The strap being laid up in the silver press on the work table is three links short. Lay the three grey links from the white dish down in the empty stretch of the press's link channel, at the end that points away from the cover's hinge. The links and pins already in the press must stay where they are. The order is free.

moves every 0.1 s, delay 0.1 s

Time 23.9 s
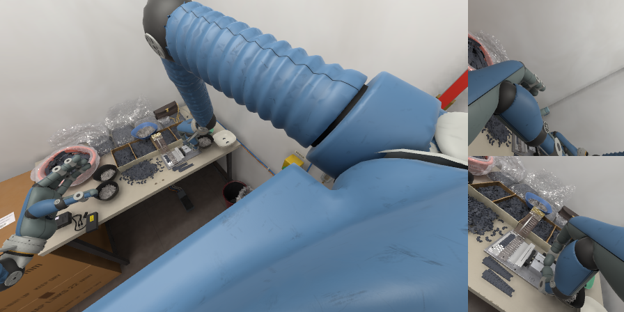C550 R435686416495600506430492571000t529561676i533589679m511571608r481567596e474526342 L366634332574487566567503425154t526517696i537333699m507332700r478331694e345548235

R465507474e499509501
R468507476e497511499
R470507478e498513501
R475506481e499513502
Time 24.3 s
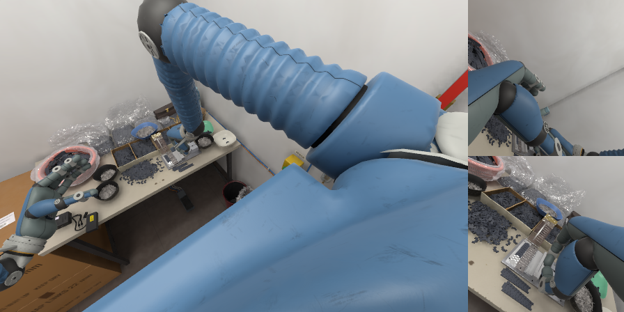C550 R424688408495600505430493571000t529561676i533589679m511571608r481567596e472527340 L366634332574487566567503425154t526517696i537333699m507332700r478331694e345548235

R480505484e498512500
R489503490e499511501
R494501494e501509503
hold
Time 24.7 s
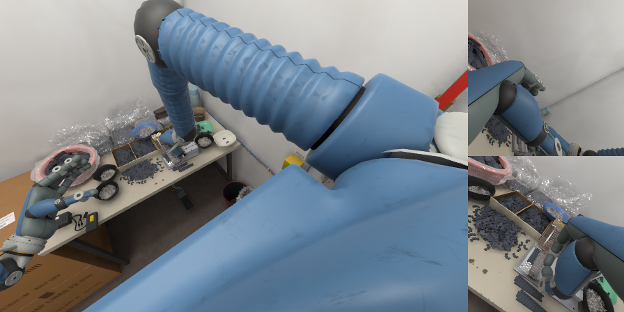C550 R418690404495600505429493570000t529561676i533589679m511571608r481567596e471528339 L366634333574487566567503425154t526517696i537333699m507332700r478331694e345548235

hold
hold
hold
hold
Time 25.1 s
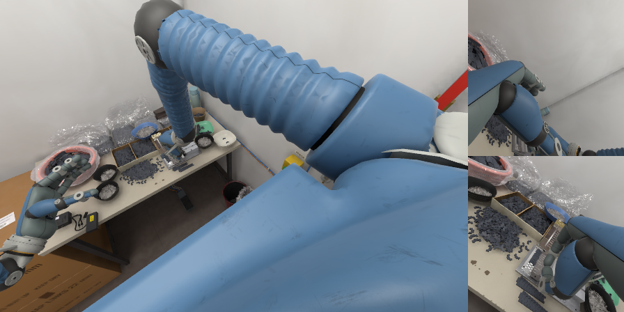C550 R417690404495600505429492570000t529561676i533589679m511571608r481567596e472528340 L366634333574487566567503425154t526517696i537333699m507332700r478331694e345548236

hold
R502498500
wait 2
R495504498t500503499i501496498m500500499r500500499e502513505
R487510496m500500498r500501498e501520505
